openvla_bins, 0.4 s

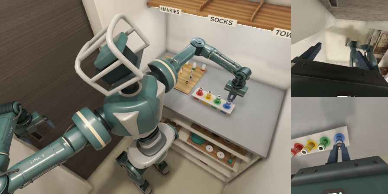R 541 11 1015, 9 64 76, 76 45 -47, 12. L -530 184 813, 8 64 76, 72 -57 40, 110. Base. Camera 943, -9 -64 -76

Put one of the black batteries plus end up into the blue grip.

129 133 134 128 128 128 18 128 128 128 128 128 128 255 128 128 128
